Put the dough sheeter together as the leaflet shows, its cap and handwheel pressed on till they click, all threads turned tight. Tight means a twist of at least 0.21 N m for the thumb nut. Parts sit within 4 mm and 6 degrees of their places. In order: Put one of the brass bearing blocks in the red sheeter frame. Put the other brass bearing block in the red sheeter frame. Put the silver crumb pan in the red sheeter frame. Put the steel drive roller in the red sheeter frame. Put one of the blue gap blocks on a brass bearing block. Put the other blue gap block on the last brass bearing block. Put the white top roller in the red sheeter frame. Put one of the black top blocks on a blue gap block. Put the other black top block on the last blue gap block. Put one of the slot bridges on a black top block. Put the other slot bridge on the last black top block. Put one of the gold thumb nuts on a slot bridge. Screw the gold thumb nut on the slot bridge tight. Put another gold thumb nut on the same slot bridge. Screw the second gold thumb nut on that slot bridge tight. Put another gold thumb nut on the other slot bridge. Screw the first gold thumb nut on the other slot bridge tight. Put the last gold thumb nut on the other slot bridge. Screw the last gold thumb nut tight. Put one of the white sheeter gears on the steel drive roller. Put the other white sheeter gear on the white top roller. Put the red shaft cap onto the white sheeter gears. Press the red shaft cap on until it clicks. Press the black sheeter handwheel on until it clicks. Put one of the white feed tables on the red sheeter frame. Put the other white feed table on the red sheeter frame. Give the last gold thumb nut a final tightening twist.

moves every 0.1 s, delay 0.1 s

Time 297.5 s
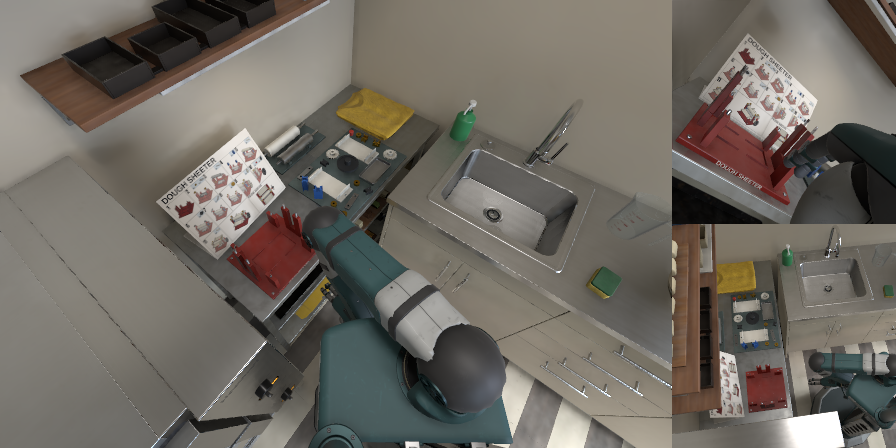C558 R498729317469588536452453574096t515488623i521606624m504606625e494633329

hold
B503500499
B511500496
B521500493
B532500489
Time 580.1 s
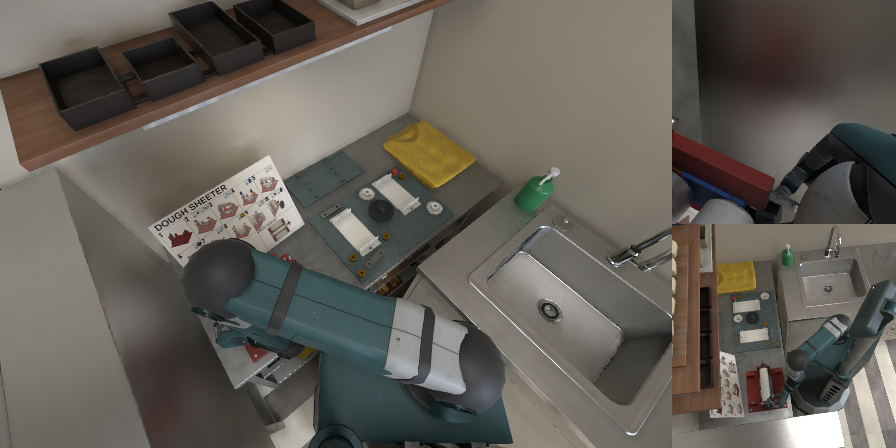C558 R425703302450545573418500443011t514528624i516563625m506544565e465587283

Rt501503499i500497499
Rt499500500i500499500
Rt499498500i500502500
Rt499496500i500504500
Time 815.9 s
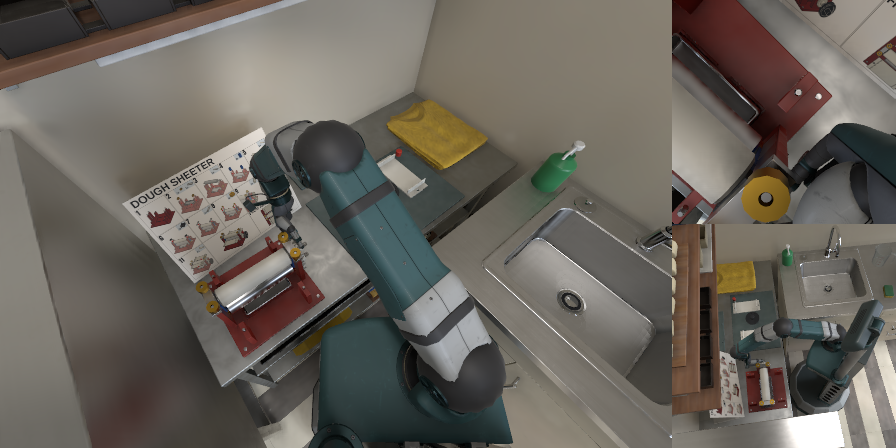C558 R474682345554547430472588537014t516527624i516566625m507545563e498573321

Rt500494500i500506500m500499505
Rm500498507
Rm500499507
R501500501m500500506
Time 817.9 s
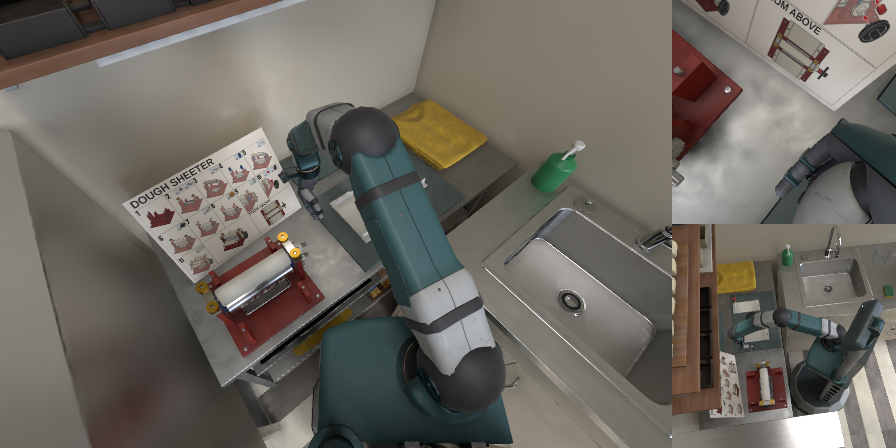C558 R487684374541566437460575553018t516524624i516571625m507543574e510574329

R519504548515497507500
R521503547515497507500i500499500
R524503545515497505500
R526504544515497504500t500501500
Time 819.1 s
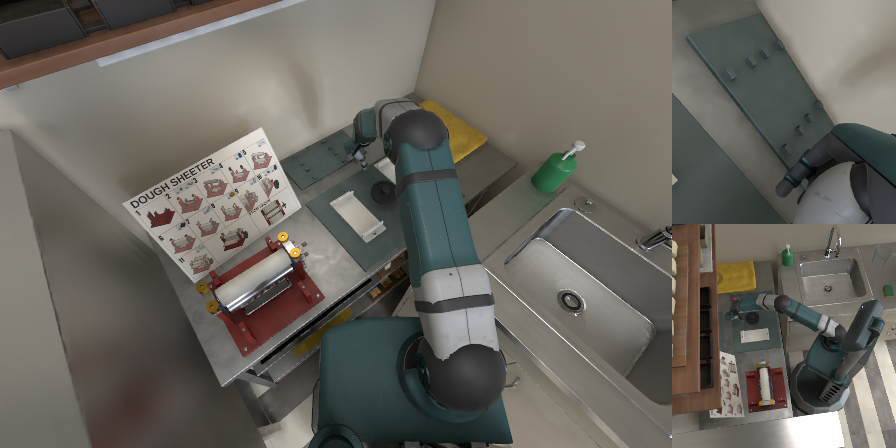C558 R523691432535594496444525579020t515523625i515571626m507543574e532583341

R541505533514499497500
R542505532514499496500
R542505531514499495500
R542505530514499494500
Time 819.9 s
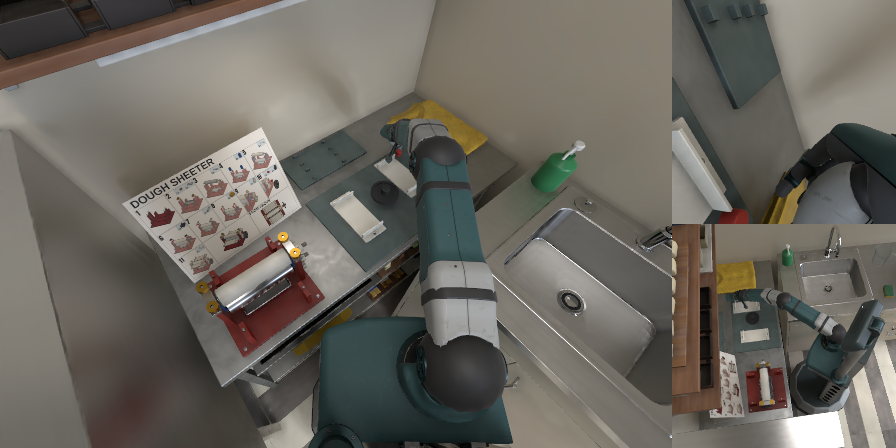C558 R557694460547583530444501583020t515523625i515571626m507543574e547602346

hold
hold
R503513502
R505524504
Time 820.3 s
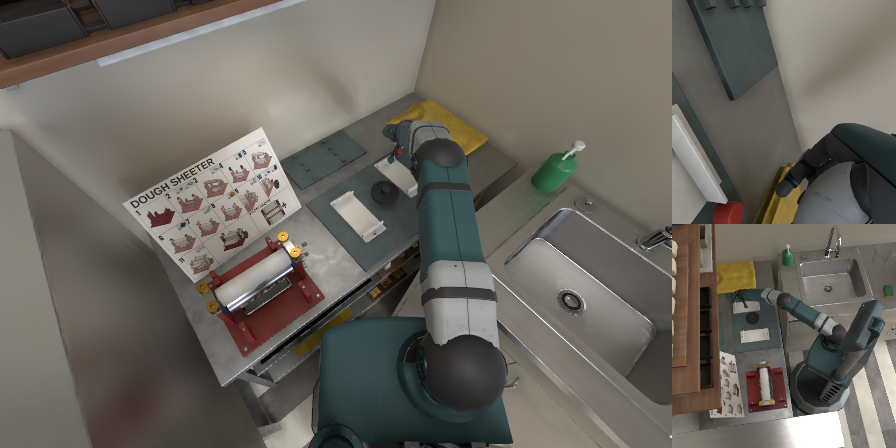C558 R558695461547582532444500583020t515523625i515571626m507543574e548603347

R506527504
R505522504501500500500
R504517502501500500500
R503511501
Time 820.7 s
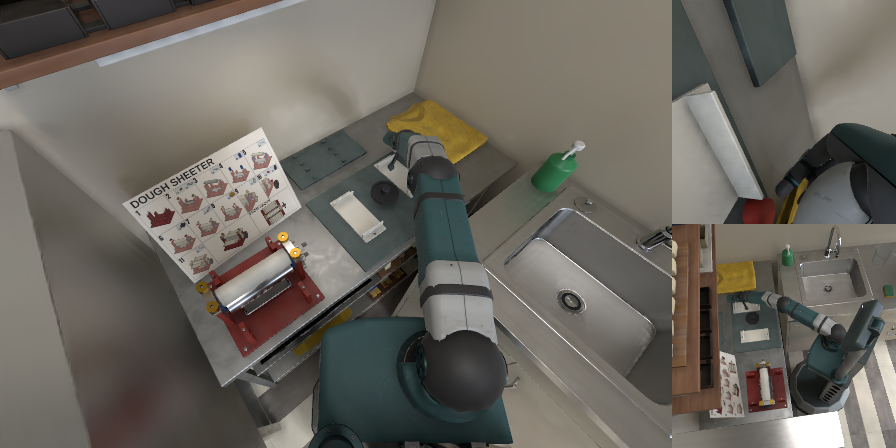C558 R560705463548582532445500583020t515523625i515571626m507543574e549615347

R501505501
R500502500500500500500
hold
Rt500506500i500494500
hold
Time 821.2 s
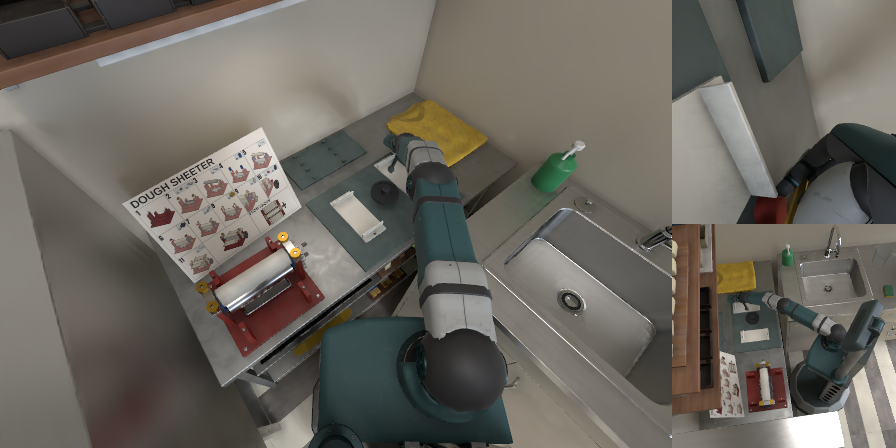C558 R561708463548582532445500583020t515523625i515571626m507543574e549619347

Rt500506500i500493500
Rt500505500i500493500
Rt500505500i501493500
Rt500503499i500496499
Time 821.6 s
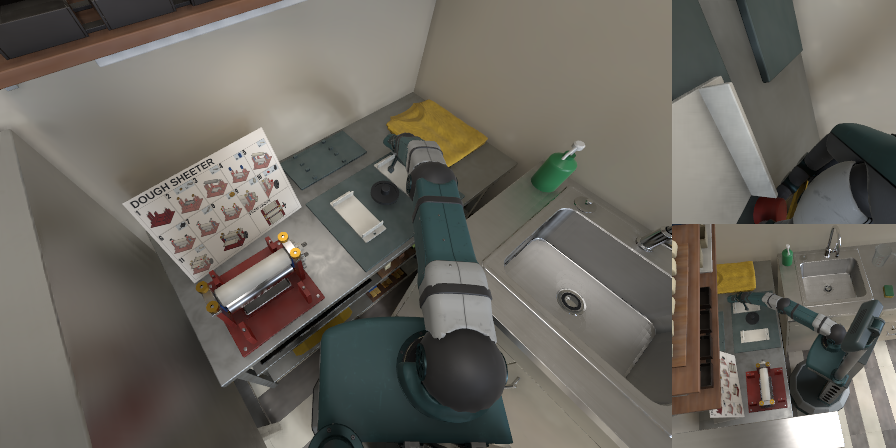C558 R561708463548582532445500583010t515529625i515564626m507543575e549619347

Rt500507497i501493497m500500498
Rt501511496i502489496m500500497
Rm500500497
Rm500500497
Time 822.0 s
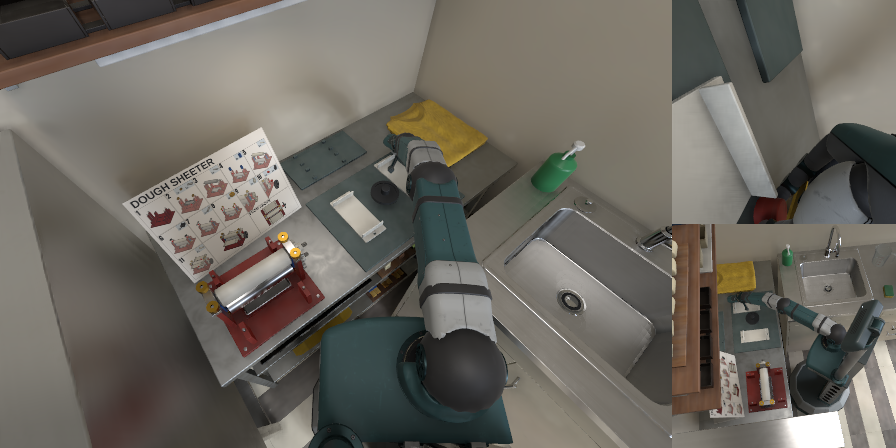C558 R561708463548582532445500583008t515530624i515562625m507543573e549619347

Rm500500497
Rm500500497
hold
R500498500m500500497
R500493500
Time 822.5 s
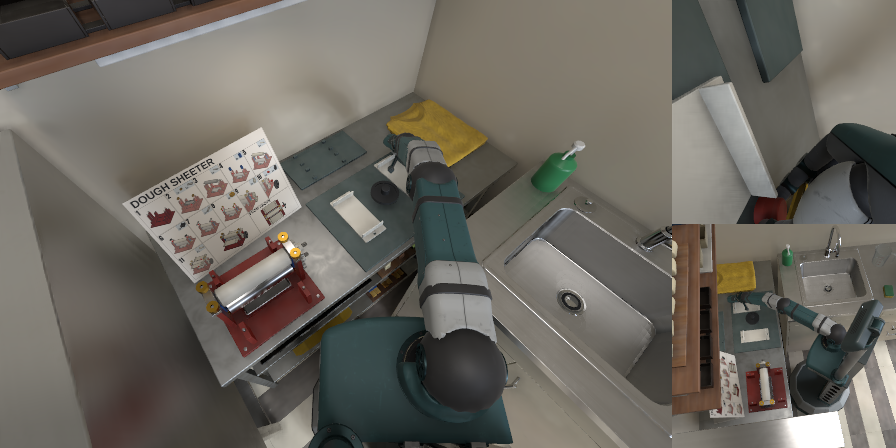C558 R561708463548582532445500583008t515530624i516562626m507544569e549619347

R501485499m500500497
R501473491
R501466480m500500497
R501474465
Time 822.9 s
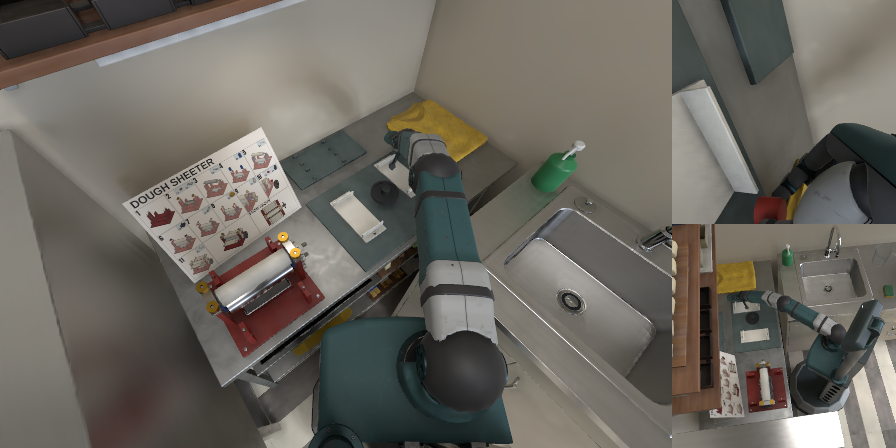C558 R561701461548582532445500583008t515530624i516562626m507544565e549610347

R502487452500501500500
R503496446m500501499
R503500445499501500500
R503501445499501500500
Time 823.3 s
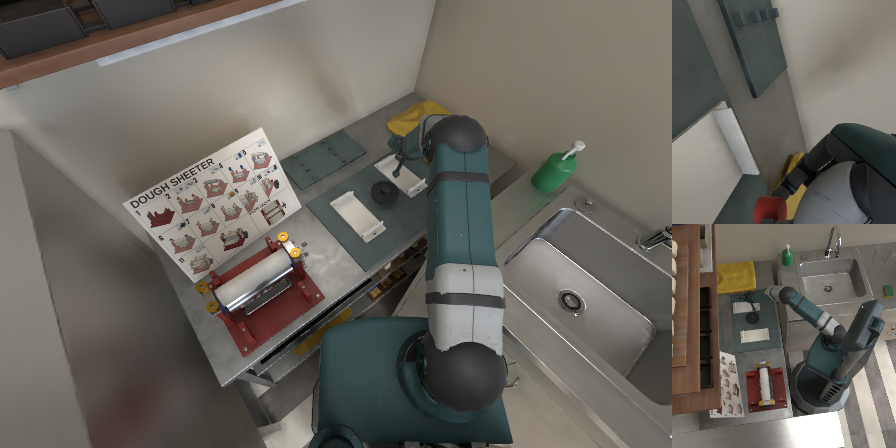C558 R562694443549581532446499584008t515530624i516562626m507544563e550585342

R503501445499501500500
R502501446499502500500
R502501446
R502501446
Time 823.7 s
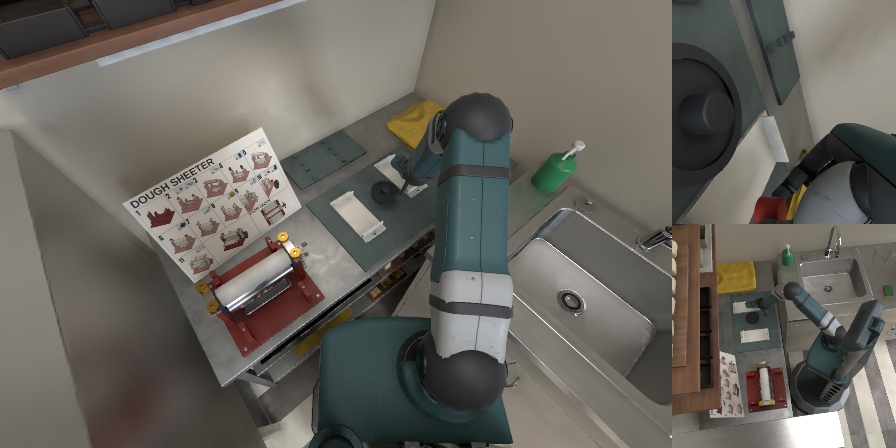C558 R562694419549581531447500585009t515530624i516562626m507545563e550572336

R501502445499501500500
R500505446499502500500
R500509450
R501521463
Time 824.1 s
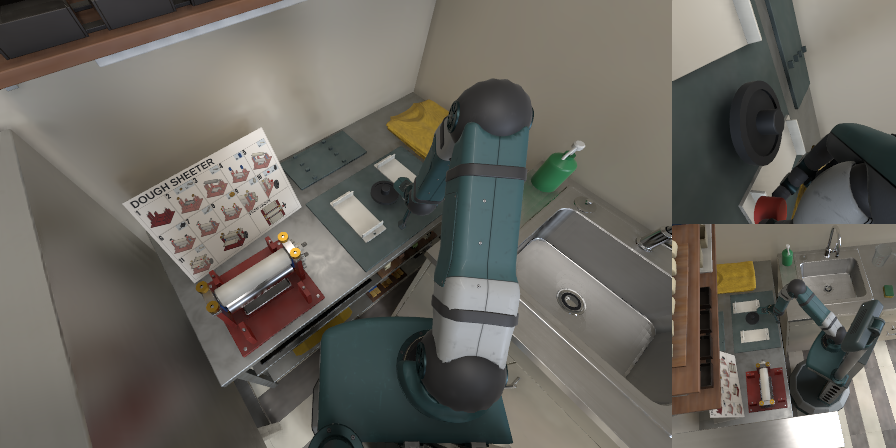C558 R562694395549582530448500586009t515530624i516562626m507545563e551565331

R501532478500501500500
R501529491
R501519498
R501509499
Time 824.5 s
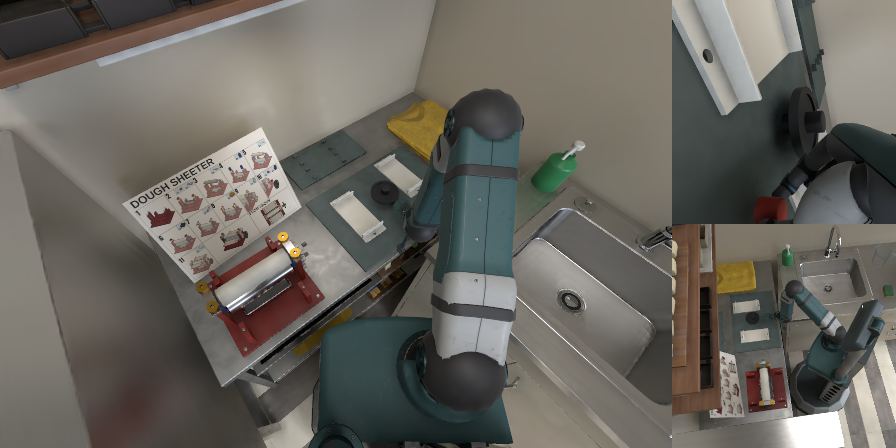C558 R562705384550582530449500586009t515530624i516562626m507545563e552572335

R500503500
hold
hold
R500501500
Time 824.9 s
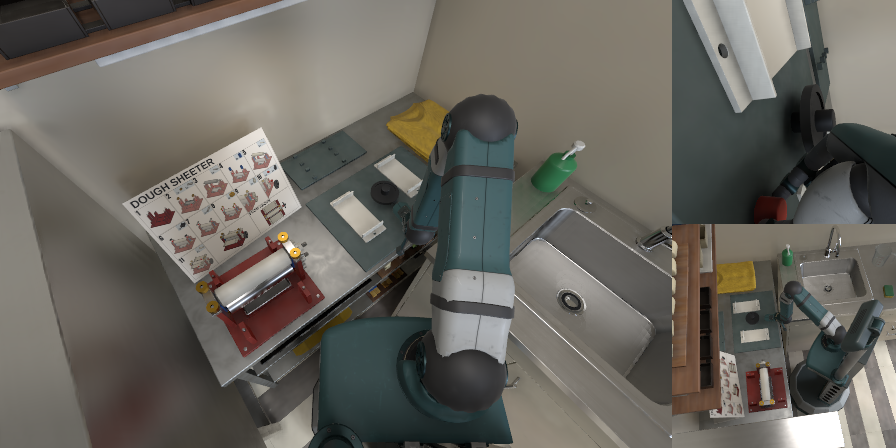C558 R562707384550582529449500586009t515530624i516562626m507545563e552574337

R500502499500499499500
R499503498503495495500
R499503498507491489500t502510498
R499504497509490487500
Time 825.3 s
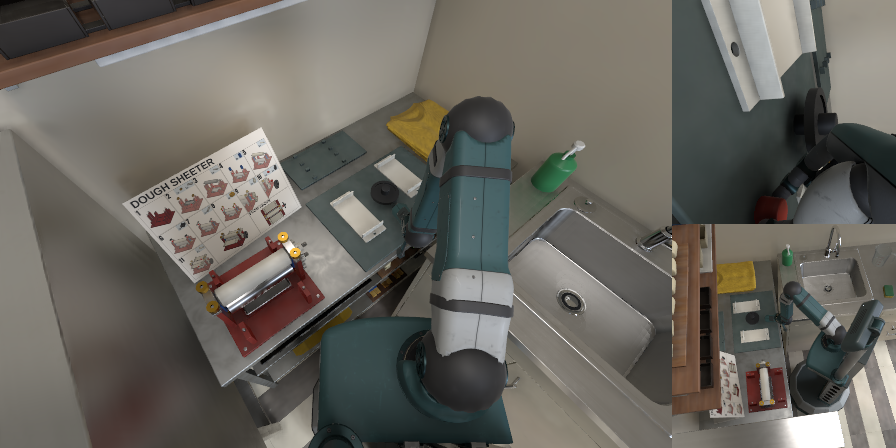C558 R562708384553578535445500584009t515530624i516562625m507545563e552576338

R499504497510490486500
R499505497511491486500
R499505498511492487500
R499504499507495492500
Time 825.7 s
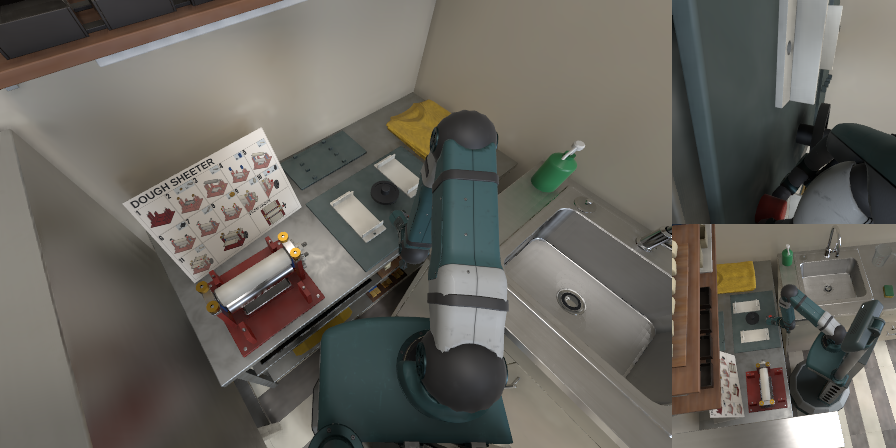C558 R562708384561559553434500575008t515530624i515562626m507545563e552584342

R500503499503498497500
R500502500
hold
R500500500
R500492500
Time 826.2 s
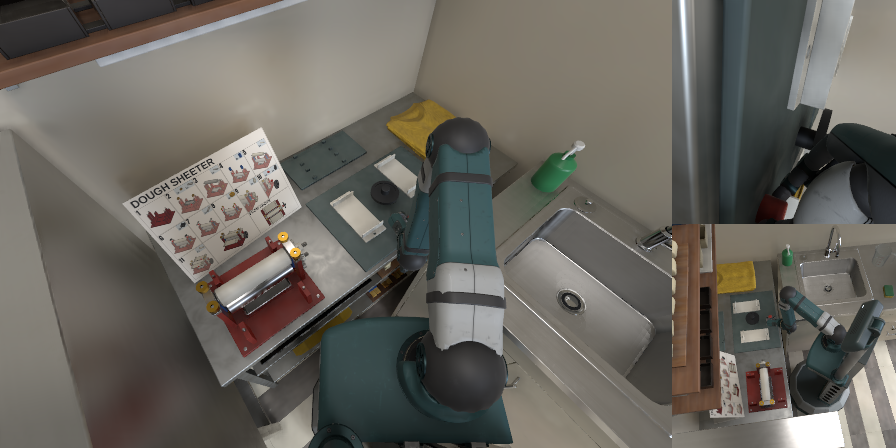C558 R562709384562553557432500573009t515530624i515562625m507545563e551589343

R498483500498500501500
R483477499490499506500
R466475498480499512500
R455478497473501515500
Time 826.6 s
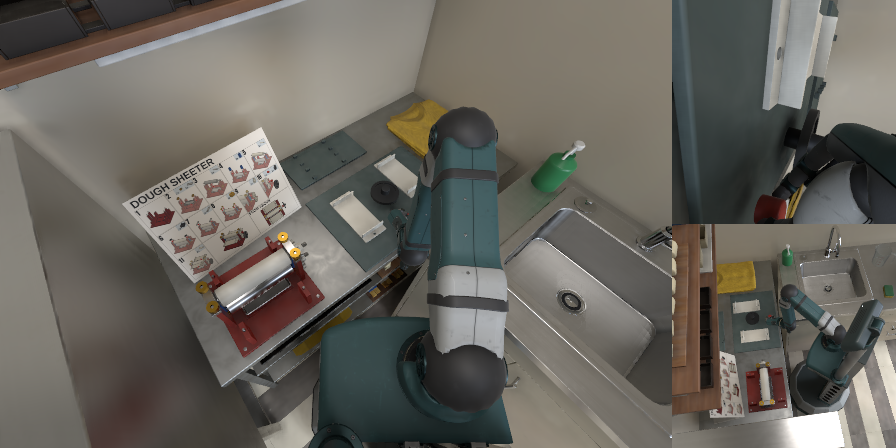C558 R558703383560559554432502573009t516530624i516562626m507545563e549579340

R451483497471502515500
R449486496469504512500
R448487495468505509500
R447487493467507506500
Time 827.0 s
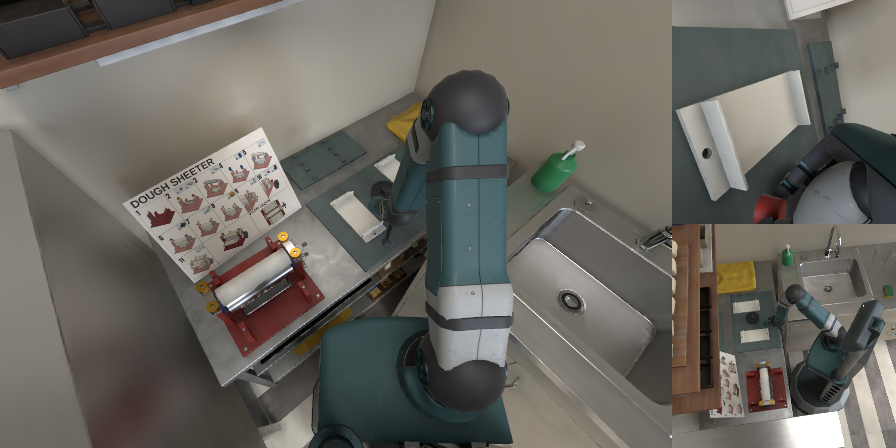C558 R539696381546586522432518571009t516530624i516562626m507545563e538559327

R447488490467508503500
R447488487468509499500
R448489485468510495500
R449491482469510491500
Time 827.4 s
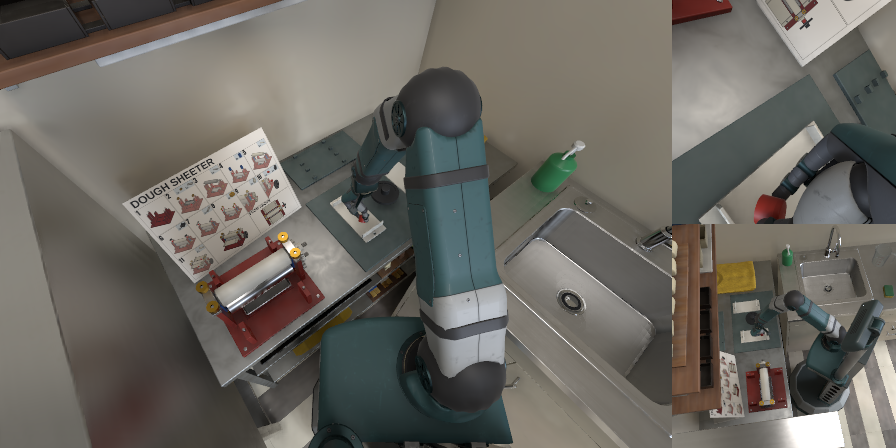C558 R517691375541587475438548562009t516530624i516562626m507545563e528558324

R452492480470510488500
R456493477472509484500
R458493476474509481500
R460493475476508478500
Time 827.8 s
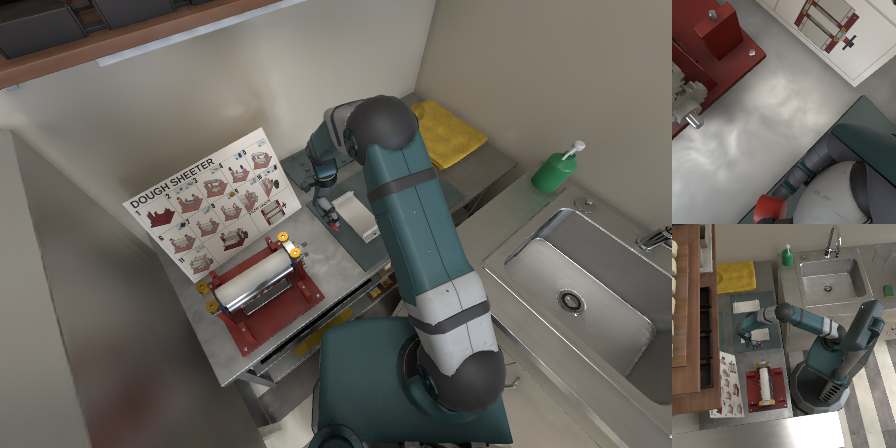C558 R496686364548559435457580541009t516530624i516562626m507545563e513571329

R464494476479506478500
R479497485488503485500
hold
hold
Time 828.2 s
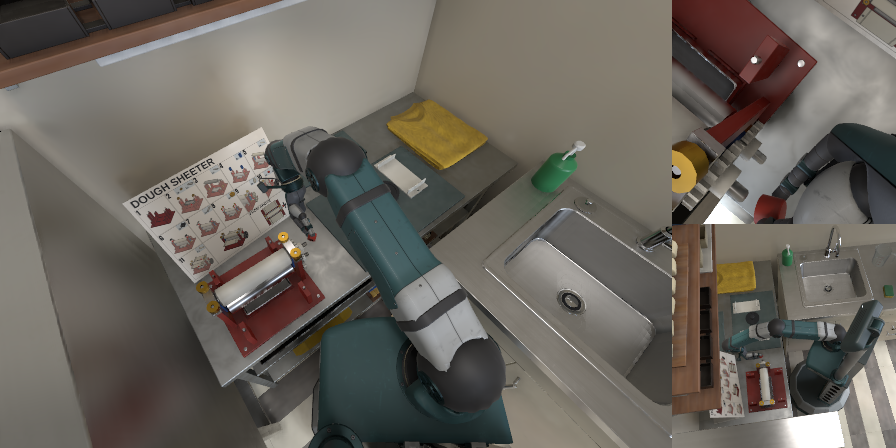C558 R482682354553523419486597519009t516530624i516562626m507545563e500590331

R503500501499500500500
hold
hold
hold
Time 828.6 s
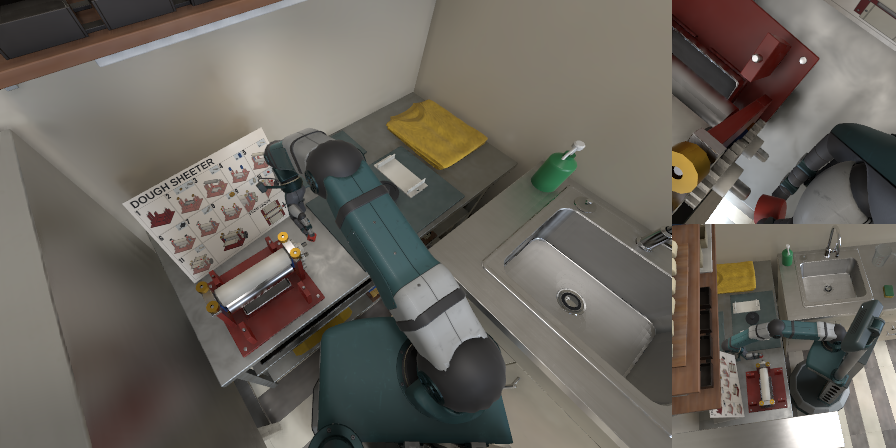C558 R482681354553522418487598517009t516530624i516562626m507545563e500591332

hold
R500501500
hold
R501501500
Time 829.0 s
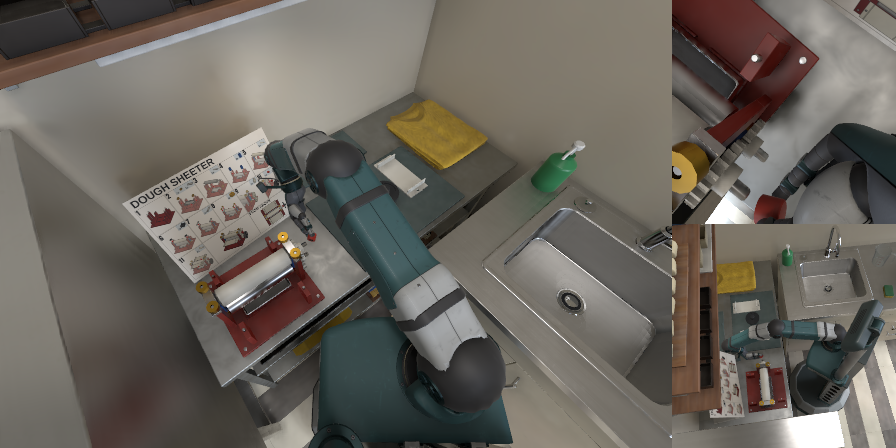C558 R482682354553522418487598517009t516530624i516562626m507545563e500591332

hold
hold
hold
R494499498501499500500t499510497
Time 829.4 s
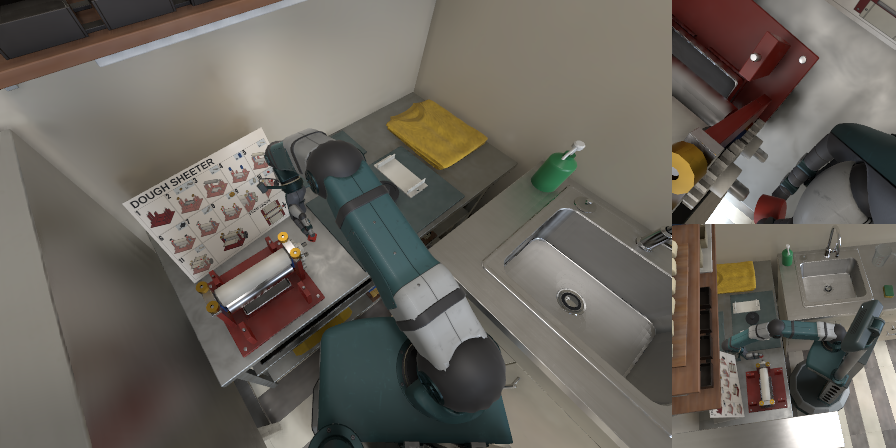C558 R482682354553522418487598517009t516530624i516562626m507545563e500591332

R489499497501498500500
R490499496
R494500496500499500500
hold
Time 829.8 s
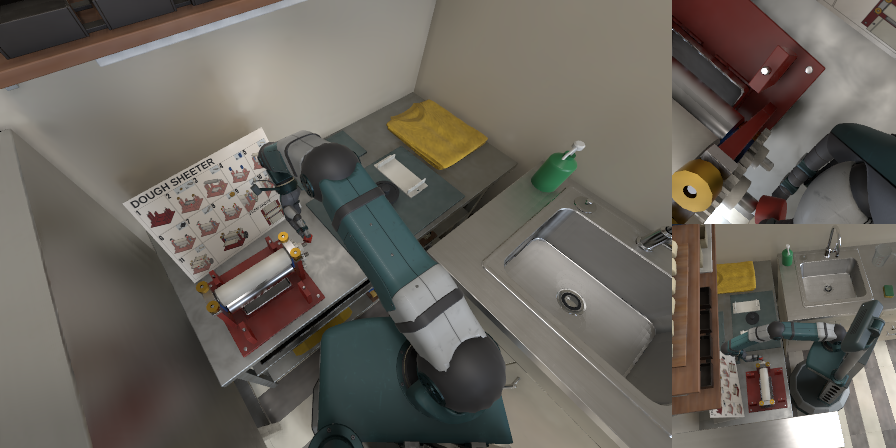C558 R478682352555523420487597518008t515530624i516562626m507545563e498591331

R502500499
R503500498t502510498
R502500498
R501500498
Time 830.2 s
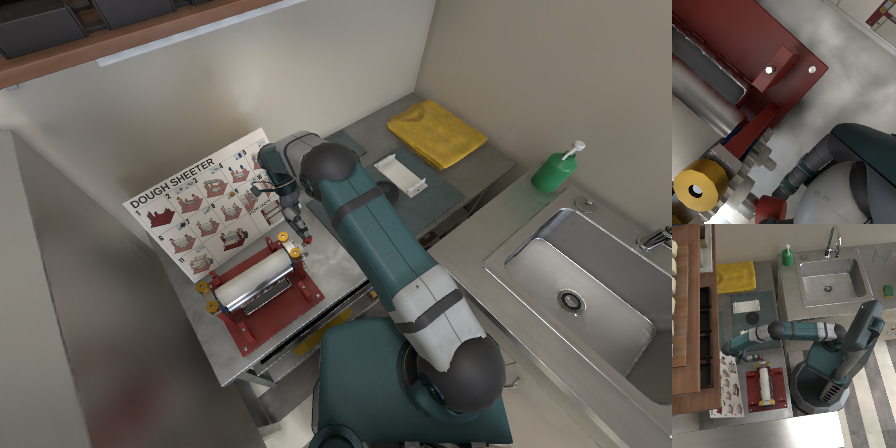C558 R479682352555523420486597518009t515530624i516562626m507545563e497591330

R502501498
R502501497
R502501497
R501500497
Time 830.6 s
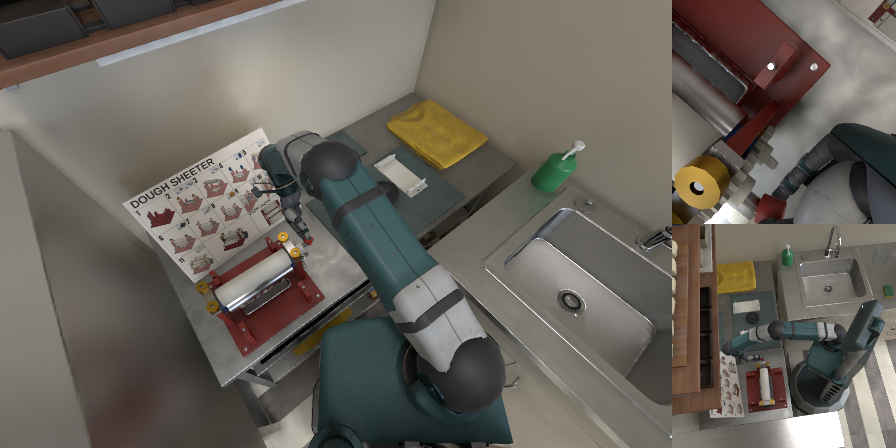C558 R479682351555523420486597518009t515530625i516562626m507545563e498590330

R501500497
R500500497500499500500
R498500497
hold
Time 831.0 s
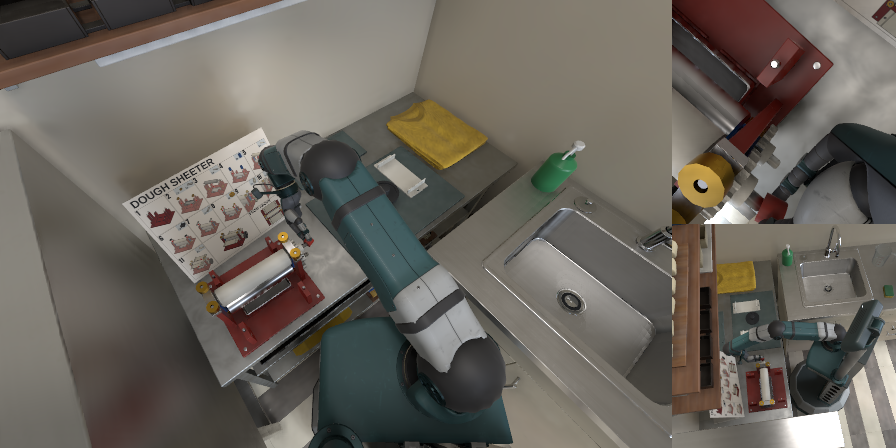C558 R479682350556523420486597518009t515530624i516562625m507545563e498589330

hold
hold
R498500497t502514496i502486495m500500501
R496500495500499500500t503525491i504475490m500500502
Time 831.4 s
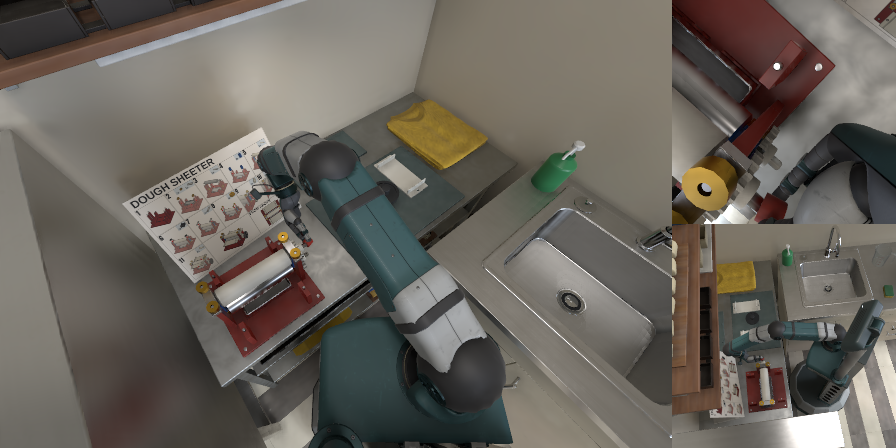C558 R479682350556523420486597518009t515530625i516562625m507545563e497589329

R495500494500499500500t505536483i507466482
R495500495500499500500i506465482m499500500
R494500495500499500500t507536483i506464481
R493500494500498500500t509536483
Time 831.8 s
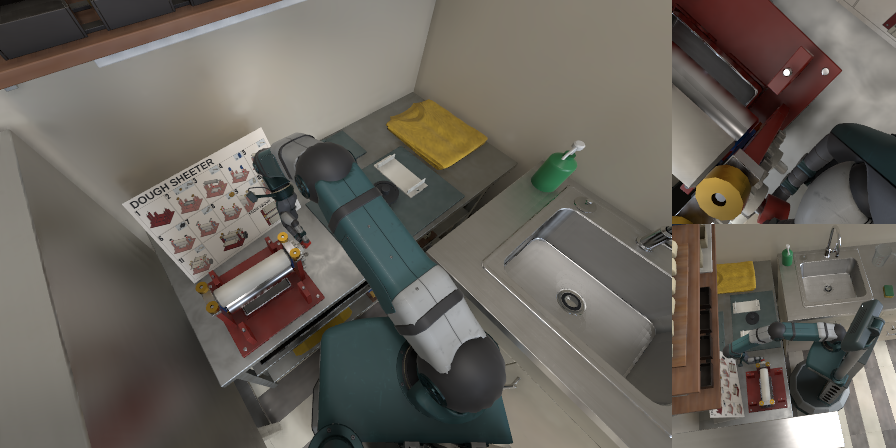C558 R477682348557523421486597518007t512532624i515562625m506545564e496589328

R492500493m500501499
R492500493501499499500t510536483
hold
R496500497500499500500
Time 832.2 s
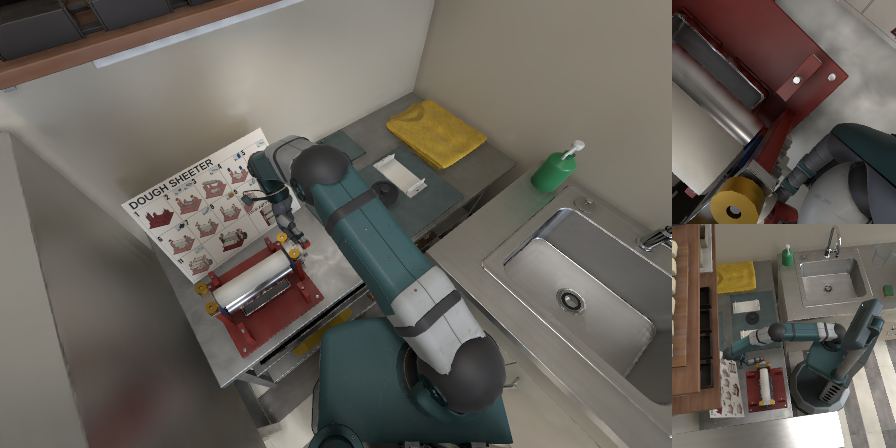C558 R474682346559523422487597518006t504533623i515561625m506545563e493589327

hold
hold
R499500499
R501500500500500500500
R503500501
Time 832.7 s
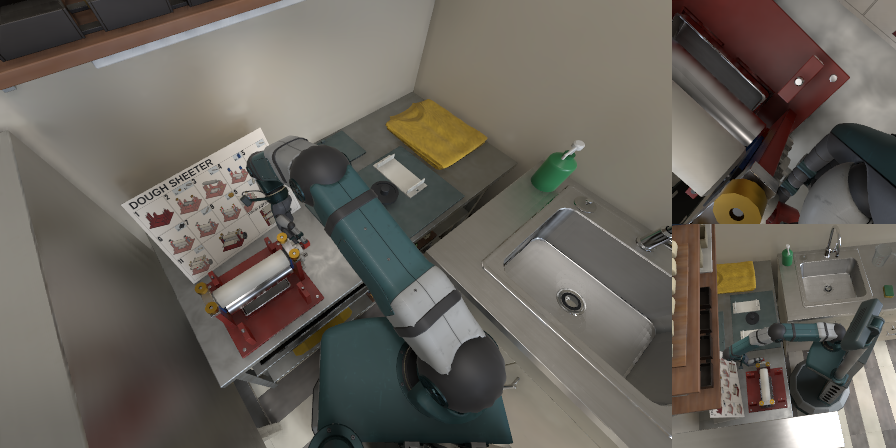C558 R474682346559522422486597518005t503533623i515561625m506545563e493589326

R503500502500500501500
R503500502
R502500501500500500500
R502500501
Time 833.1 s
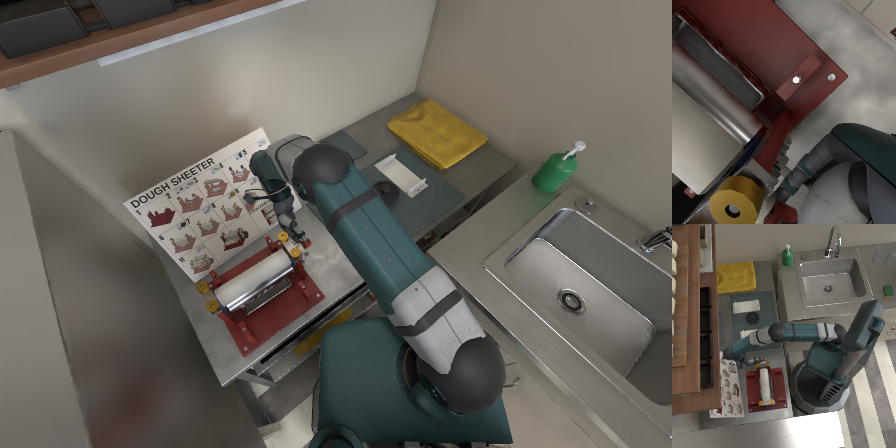C558 R476682347558523422486597518006t505532623i516560625m506545563e495589328

hold
R501499500500500500500t512535483
R501499500
R501500500t506519494i503481493
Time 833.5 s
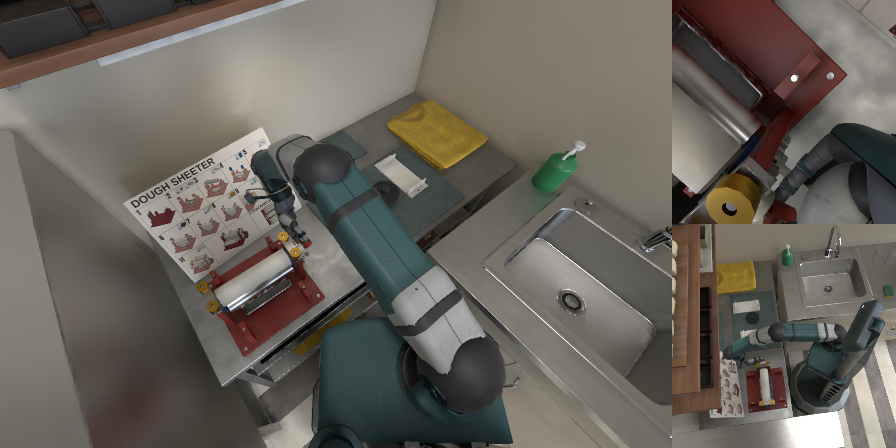C558 R476682347558523422486597518006t505532623i516561625m506545563e495589328

Rt501499501i500499500
Rt502497501i500502500
R500500499t502496500i500504500
Rt504491500i500509500m500500502
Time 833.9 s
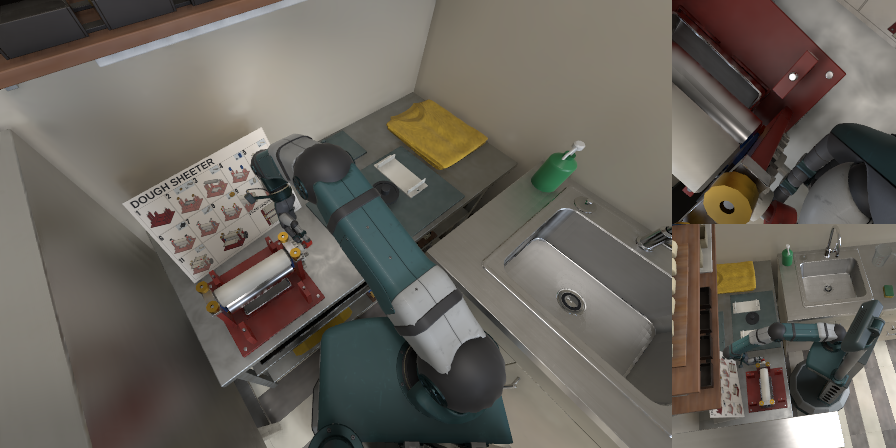C558 R476682348558523422486597518009t504530623i516562626m506545563e495589328

Rt507491501i499510500m500498507
Rt507496501i499505500m500498507
Rt505500501i499500500m500499507
R503499502500501500500t503502500m500500505
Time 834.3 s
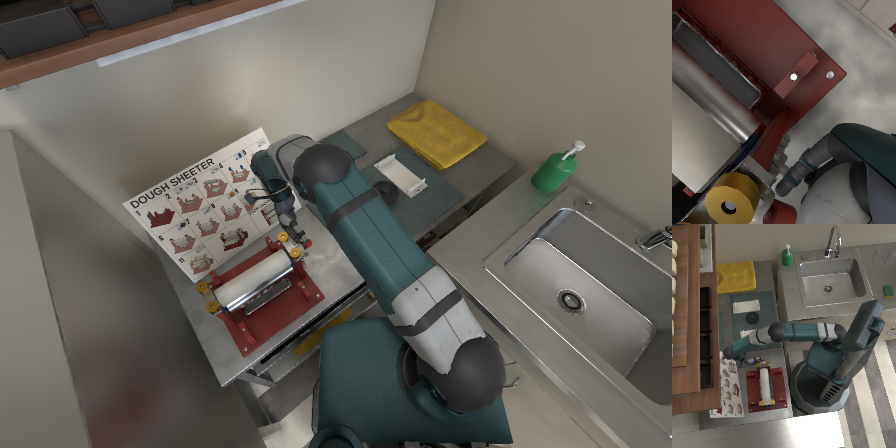C558 R476682347558523422486597518021t511521624i515572626m506544569e495589328

R508500506500502500500t502501500i500499500m500500502
R512500510500504500500m500500502
R513500510500504500500t501500500
R512497508500503500500
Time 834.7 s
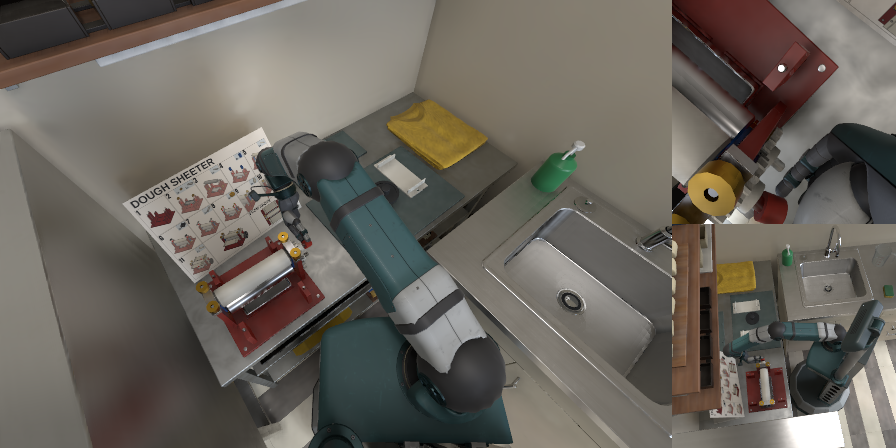C558 R479682350555523420487597518019t514523624i515571626m506543573e497589329

R509493504500502500500
R506489500
R503486498500499501500
R501488498
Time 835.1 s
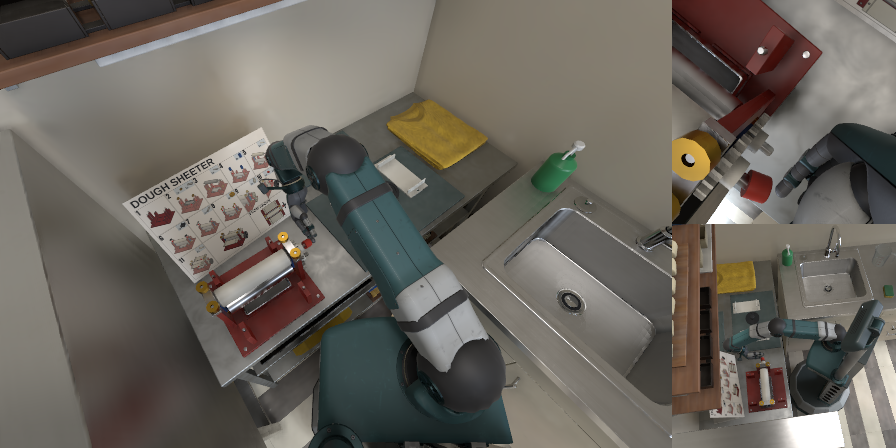C558 R483680352552523418487597519019t515523624i515571626m506543574e501587331

R500494499
hold
R500500500
hold
